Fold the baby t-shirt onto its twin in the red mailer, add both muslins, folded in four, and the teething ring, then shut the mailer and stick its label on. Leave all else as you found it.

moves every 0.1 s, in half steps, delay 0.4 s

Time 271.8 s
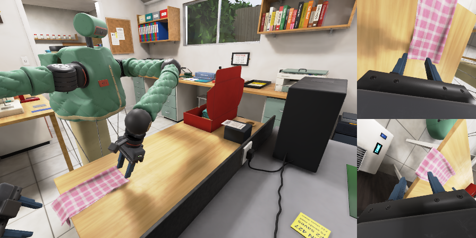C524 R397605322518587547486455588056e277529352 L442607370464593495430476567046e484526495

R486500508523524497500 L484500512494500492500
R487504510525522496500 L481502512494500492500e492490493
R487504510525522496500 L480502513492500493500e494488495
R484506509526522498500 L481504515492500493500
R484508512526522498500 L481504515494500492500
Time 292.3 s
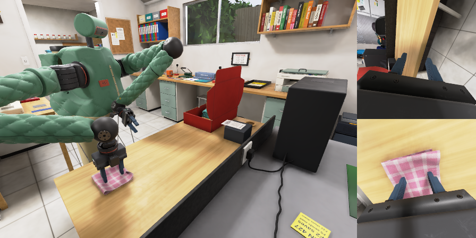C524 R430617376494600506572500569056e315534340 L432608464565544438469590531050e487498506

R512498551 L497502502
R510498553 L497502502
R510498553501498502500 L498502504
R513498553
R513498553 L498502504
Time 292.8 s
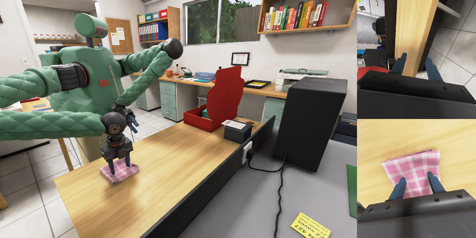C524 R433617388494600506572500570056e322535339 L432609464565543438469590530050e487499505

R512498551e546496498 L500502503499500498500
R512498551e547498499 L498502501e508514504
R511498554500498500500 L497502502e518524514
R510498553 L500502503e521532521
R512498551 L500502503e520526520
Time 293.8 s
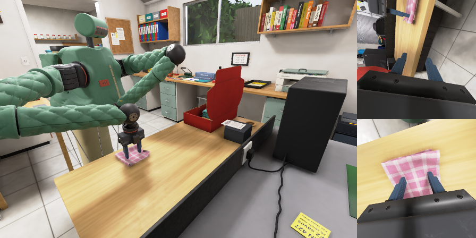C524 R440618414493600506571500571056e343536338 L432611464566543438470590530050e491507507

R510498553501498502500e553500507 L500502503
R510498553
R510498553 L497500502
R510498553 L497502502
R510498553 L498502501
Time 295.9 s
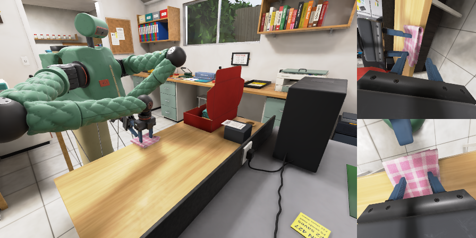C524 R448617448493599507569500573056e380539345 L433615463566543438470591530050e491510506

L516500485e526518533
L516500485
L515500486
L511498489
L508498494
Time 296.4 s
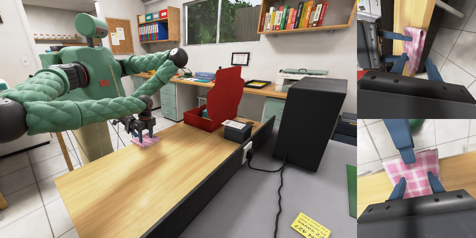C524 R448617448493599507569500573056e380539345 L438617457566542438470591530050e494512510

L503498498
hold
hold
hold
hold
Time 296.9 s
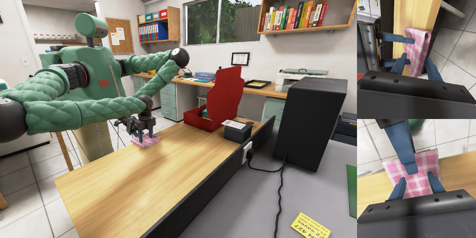C524 R448617448493599507569500573056e380539345 L441617454566542438470591530050e496512513

L500496503498500501496
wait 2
L498498501499500498496
hold
L500498503500500500496
L500498503
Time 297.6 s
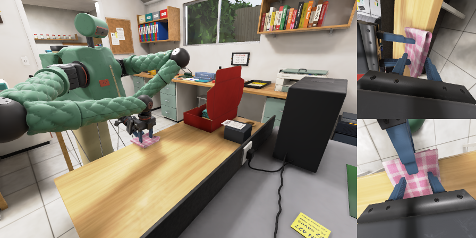C524 R448617448493599507569500573056e380539345 L441617454565543438469591529046e497512514

L500498503500500500496
hold
L497498502500500500496
hold
L498496501500500500496
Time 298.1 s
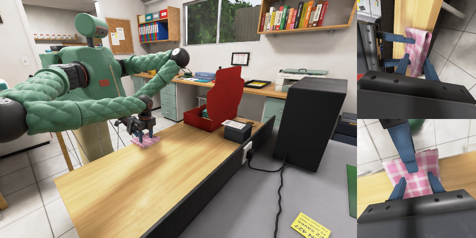C524 R448617448493599507569500573056e380539345 L442617454566542437470591529034e497512514

L500496503
L500498503500500500496
hold
L498498501500500500496
hold
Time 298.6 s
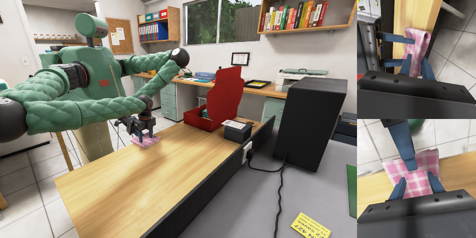C524 R448617448493599507569500573056e380539345 L441617454566542438470591529026e496512514

L500496503499500498496
hold
L500498503500500500496
L498498501
L498498501500498500497
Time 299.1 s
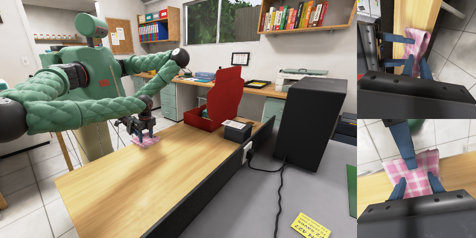C524 R448617448493599507569500573056e380539345 L441617454566542438470591530014e497512514

hold
L500498503500500500497
L500496503
hold
L498500501500500500506
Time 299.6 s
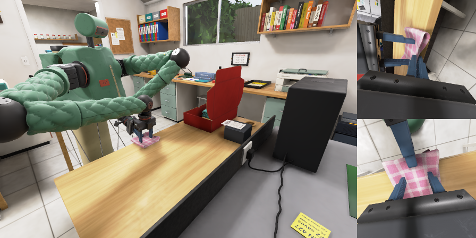C524 R448617448493599507569500573056e380539345 L441617454566542438470591529003e497513514

hold
hold
hold
hold
hold
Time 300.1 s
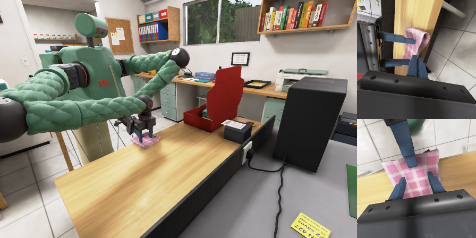C524 R448617448493599507569500573056e380539345 L441617454566542438470591529002e497512514

R498490501
R500480500
R502468499
R503460498
R504456495
R506456491500498500500 L500496503
R507456477499496498500 L501490504501500502500
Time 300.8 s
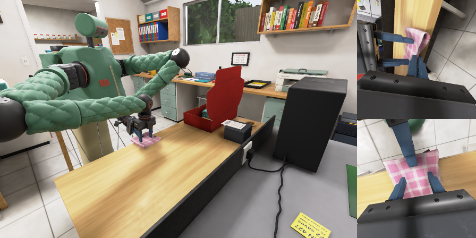C524 R448616448492599507569500573056e380538344 L441617454566542438470591529003e496513514

R508458461498494497500 L502480503502500503500e505476516
R504460449498492497500 L505472504502500503500e506466521
R500462447498492497500 L508464504502500503500
R496464455498490497500 L514458505505500506500
R490468467499490498500e461486492 L520454507509500508500
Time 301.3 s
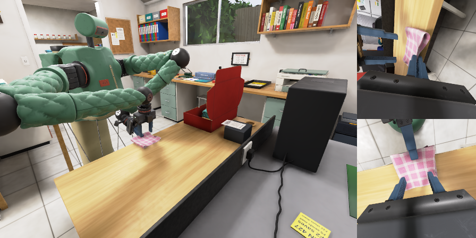C524 R450606445493600507568500574056e377534343 L442616454566542438470591530003e497512514

R488470474499488498500e465486494 L532444508510500510500e517428572
R486470475498488497500 L543434507509500511500e518418589
R483470475498488497500 L556426507510500513500e517410608
R483474478499488498500 L563428510513500513500e512414614
R485476481499488498500 L567428512513500513500e506418619
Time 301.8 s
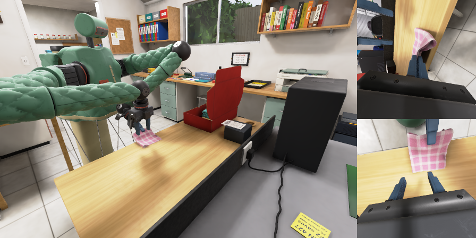C524 R449597432495600505561499579056e365529340 L445608455564549440465587534003e499501523

R486480485499488498500 L567434515510500513500e499428614
R489484489499488498500 L569440518509500511500
R492484493499488498500 L570444522509500508500
R492486496497488500500 L570452529508500507500
R492486499497490500500 L572456535505500506500
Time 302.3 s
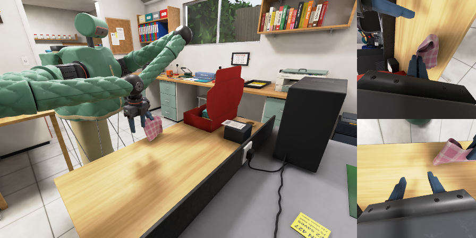C524 R446590426497600503552499585056e356526339 L460590457558561446456579542003e502478550

R491488502499490498500 L576458540504500505500e489470594
R491488502499490498500 L578460543502500503500
R488490501498490497500 L577464544504500502500
R490492503498490497500 L579468548505500504500
R492492503499490498500 L581474546504498505500e502522592
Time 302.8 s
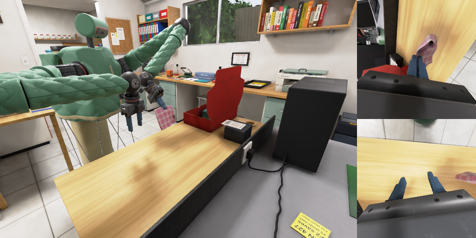C524 R443587423498600502543500590056e352526338 L478577463552569450450572548003e500464578

R494492505500490500500 L580482545504498505500e520560595
R495492506500492500500 L585490548e525574595
R496492505499492498500 L585496548499500498500e515562582
R496492505499494498500 L584502547496500495500e515574579
R494494505500494500500 L586506550495500494500e510572576
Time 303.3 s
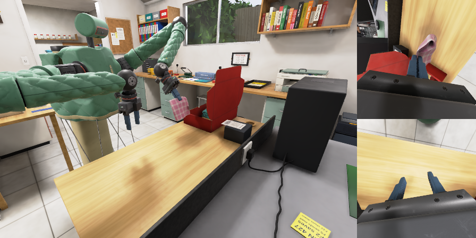C524 R441585423500600500535500594056e349525338 L499568473550573453447569550003e497460603

R495494504500494500500 L586510550495500494500e505562566
R495494504500494500500 L582512545495500494500e507574562
R498496504500494500500 L571514534496500495500e510570546
R498496504500494500500 L562516525496500495500e508550527
L550520512494500495500e509534506
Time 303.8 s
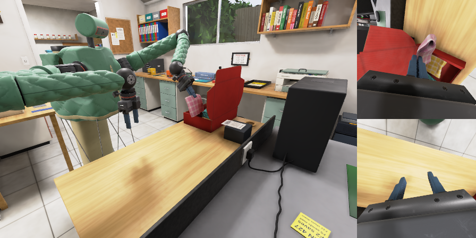C524 R440584424500600500528500596056e348525338 L522568485551572453448569550003e500478627

L540524502492500493500e513538497
L532532496494500492500
L529536495494498492500
L521532494495500494500
L514524495495500496500
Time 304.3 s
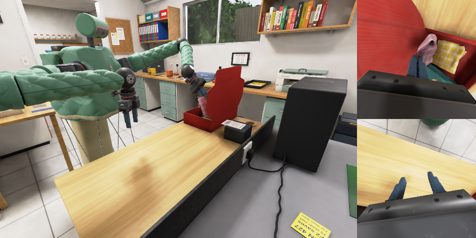C524 R440583425500600500523500597056e348525338 L541573493554568449451574547003e501491639

L506510498
L500502500499500498500
hold
hold
hold
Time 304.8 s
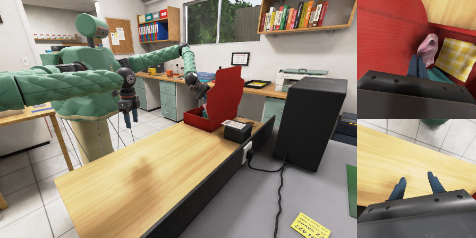C524 R440583425500600500523500597056e348525338 L548582491557562446455578543003e504501638

hold
hold
L503502500499500498500
L508508497
L512518496496500498500
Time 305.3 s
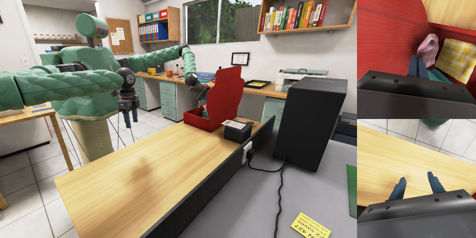C524 R440583425500600500523500597056e348525338 L548582491558562446456579543003e505502638

L514522495495500496500
L510522497496500495500
L504520499496500495500
L500520503e508522491
L498520507
L496516508
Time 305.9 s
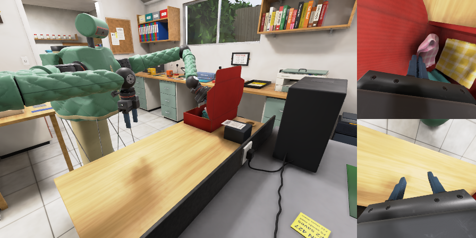C524 R440583425500600500523500597056e348525338 L550586490558560445457580541003e506507637

L493516510501500502500
L485512514504500505500
L480508520505500506500
L475506524506500505500
L474506525506500505500
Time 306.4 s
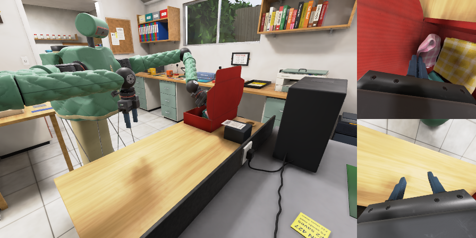C524 R440583425500600500523500597056e348525338 L551592490560557444459582540003e507512638

L474508522506500508500
L479510521509500511500
L480514520511500511500
L481516517513500513500e503486488
L481518517514500515500e504498489
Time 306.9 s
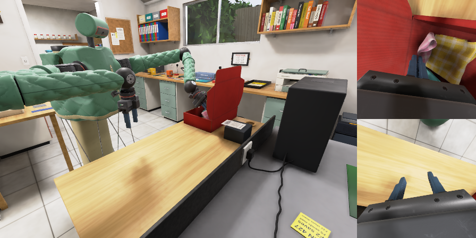C524 R440583425500600500523500597056e348525338 L546595495557562447455578543003e505510640

L481518517514500515500e505496486
L482518516514500515500e507492482
L482520516515500516500e508502484
L485520517515500516500e509514486
L483522518516500518500e510510480
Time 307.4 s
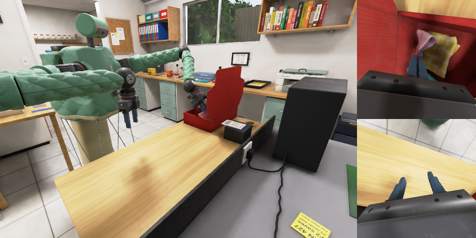C524 R440583425500600500523500597056e348525338 L541599499550573453447568551003e505507640

L485522517516500518500e511496471
L487522513516500518500e512488466
L486522511516500518500e512490463
L487520510518500517500e514512472
L492514509514500515500e513526480
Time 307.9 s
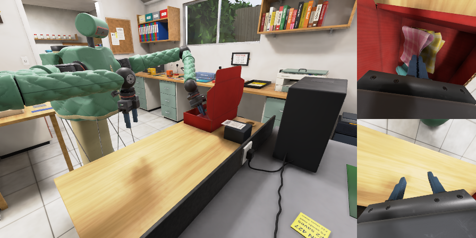C524 R440583425500600500523500597056e348525338 L537605503538585464438552559003e506507639

L493510508509500511500e510528487
R500496503 L498504507e507518490
L498500504e506510491
Le504504492
hold
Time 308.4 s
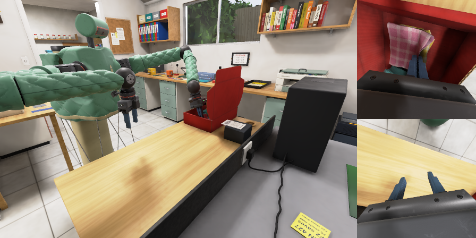C524 R440583424500600500523500597056e348525338 L534611506524594477432534565003e508507634

hold
hold
L498498501502500499521
hold
L498498501501500502500
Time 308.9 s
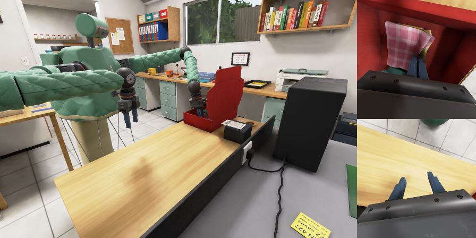C524 R440583425500600500523500597056e348525338 L534612506523595478431531566003e508508634

L498498504
L496498505501500502500
L495498506502500503500
L493498508504500505500
L490498510506500505500
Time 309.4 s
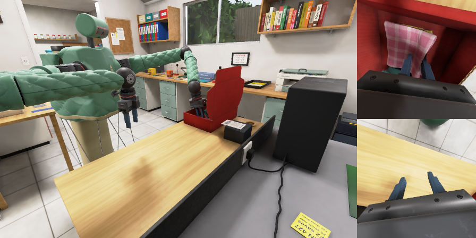C524 R440583425500600500523500597056e348525338 L534612506522595479431530566024e508508633

L487498513508500507500
L484498515506500508500
L482494516506500508500
L482490516506500508500
L485490514508500507500
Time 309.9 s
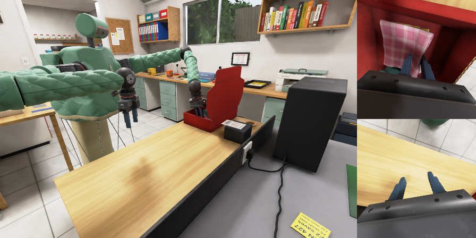C524 R440583425500600500523500597056e348525338 L532612508519597483430525567024e508508633

L490492513
L495494506502500503500
hold
hold
hold
